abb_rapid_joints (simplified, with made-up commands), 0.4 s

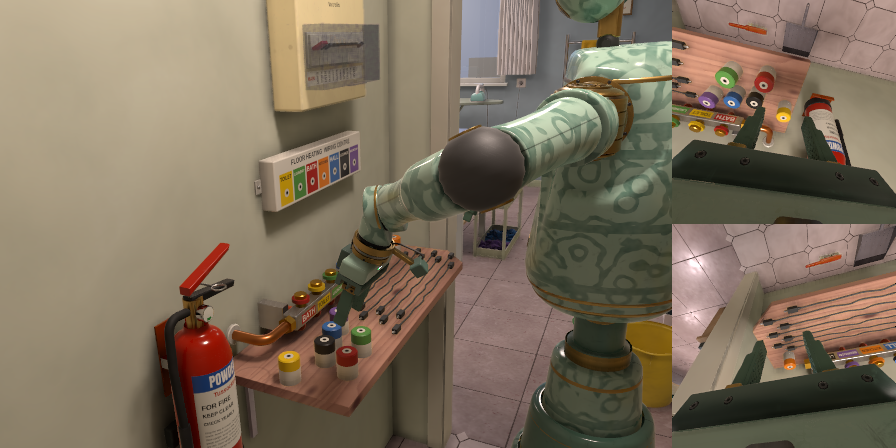R joints 5 55 -19 134 76 -110 80, 356 -305 157, 33 -1 -95, -1 100 -1, 52. L joints 95 81 -119 127 72 -65 75, 385 364 167, 36 -1 -93, 0 100 -1, 52. Torso joints 428. Base. Camera -40 1153 615, 47 -83 -31, -88 -48 -4
T_ROB_R: MoveAbsJ [5.3,55.4,-18.7,134.4,75.7,-110.0,79.7], v10, fine, tool0;
T_ROB_R: g_MoveTo 51.9;
T_ROB_L: MoveAbsJ [95.2,81.2,-119.2,126.9,71.6,-64.7,75.4], v10, fine, tool0;
T_ROB_L: g_MoveTo 52.0;
Set_torso [428.1];
Set_base [0.0,0.0,0.0];

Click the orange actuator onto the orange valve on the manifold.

T_ROB_R: MoveAbsJ [5.2,55.5,-18.6,134.5,75.7,-109.9,79.7], v150, fine, tool0;
T_ROB_L: MoveAbsJ [95.2,81.3,-119.2,127.0,71.6,-64.7,75.5], v150, fine, tool0;
Set_base [52.5,-19.9,0.6];
